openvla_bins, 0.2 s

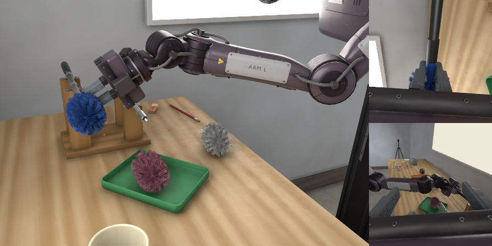R 14 -417 955, -2 48 -88, -98 -19 -8, 110. L -209 -34 689, -81 57 -12, 43 72 54, 15. Camera 431, 2 -91 -41

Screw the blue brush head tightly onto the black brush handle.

129 128 128 128 128 128 255 128 128 128 118 119 148 23
